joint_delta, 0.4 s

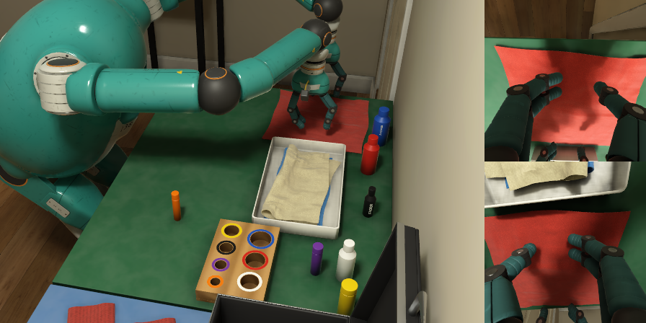R joints 124 29 -72 63 91 -95 -116, 591 30 48, -1 -1 -100, -100 4 1, 45, tips 0 -50 145, 12 12 147, -12 12 146. L joints 130 63 -96 82 -73 81 43, 603 196 46, -2 -1 -100, 100 -4 -2, 45, tips 0 50 146, 12 -12 147, -12 -12 147. Torso joints 299. Base. Camera 677 -1164 847, -16 77 -62, 98 21 0

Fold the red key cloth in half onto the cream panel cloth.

R477497495505485518501499t500500500i500500500m500500500 L479493497500490480502499t500500500i500500500m500500500
